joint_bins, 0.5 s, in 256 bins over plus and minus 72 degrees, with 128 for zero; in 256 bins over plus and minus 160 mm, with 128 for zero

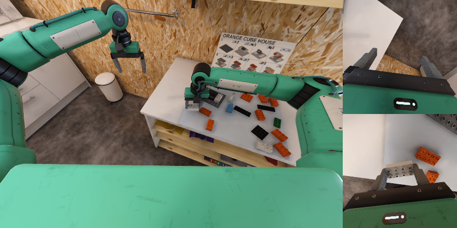R joints 80 35 -88 110 -99 89 75, 525 -115 73, 0 0 -100, -1 -100 0, 62. L joints 96 39 -86 94 96 -98 55, 620 200 235, 0 0 -100, 0 100 0, 110. Torso joints 554. Base. Camera 127 1 573, 57 1 -82, 1 -100 0

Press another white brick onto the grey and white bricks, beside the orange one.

131 132 132 99 132 129 130 122 128 128 128 128 128 128 128 255 128 128 128 128
